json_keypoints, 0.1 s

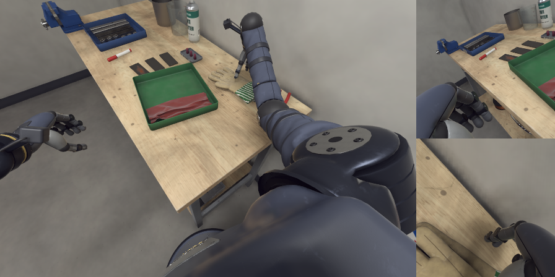R 560 -583 48, -1 25 -97, 24 -94 -24, 96, tips 15 -12 123, 24 104 125, 6 106 126, -10 40 66, -21 39 60. L 510 61 158, 14 -36 -92, -94 25 -24, 36, tips 15 -21 124, 21 -73 126, 4 -73 125, -13 -73 122, -28 -75 109. Camera 107 -43 527, 45 -34 -82, -61 -80 0
{"right": {"points": [561.4, -612.4, 164.2, 546.2, -528.1, 62.0, 573.9, -637.2, 33.8], "thumb": [14.9, -12.2, 122.6], "index": [23.6, 104.1, 124.9], "middle": [6.0, 106.1, 125.6], "ring": [-10.0, 40.0, 66.2], "little": [-21.5, 39.2, 59.7]}, "left": {"points": [492.6, 103.6, 269.3, 483.1, 68.0, 151.6, 536.0, 53.7, 165.2], "thumb": [15.3, -21.1, 124.2], "index": [21.2, -72.7, 125.6], "middle": [4.0, -72.6, 125.3], "ring": [-13.0, -72.6, 122.0], "little": [-27.7, -75.2, 109.0]}}

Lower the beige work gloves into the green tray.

{"right": {"points": [561.4, -610.5, 149.8, 546.3, -526.1, 47.7, 573.9, -635.2, 19.4], "thumb": [15.4, -11.6, 123.2], "index": [23.6, 105.8, 125.0], "ring": [-10.5, 40.1, 67.0], "little": [-21.2, 39.3, 59.6]}, "left": {"points": [492.6, 103.4, 269.3, 483.1, 67.9, 151.6, 536.0, 53.5, 165.3], "thumb": [15.2, -21.4, 124.2], "index": [20.7, -72.6, 126.0], "middle": [4.1, -73.2, 125.3], "ring": [-13.0, -72.8, 122.1]}}
